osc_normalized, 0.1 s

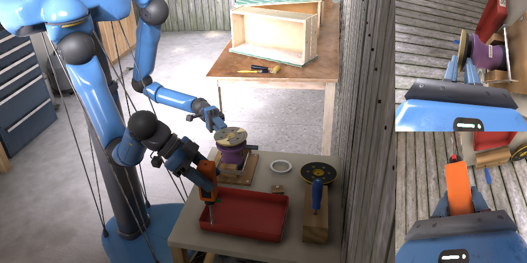R 631 -369 1094, 71 18 -69, -24 97 0, 46. L 425 74 946, 80 -60 0, 0 0 -100, 20. Base. Camera 1064 -1038 1720, -48 71 -51, 86 50 -11

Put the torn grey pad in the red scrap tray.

[0.000, 0.000, 0.000, 0.000, 0.000, 0.000, 0.23, 0.015, -0.009, 0.001, 0.000, 0.000, 0.000, 1.00, 0.000, 0.000, 0.000]
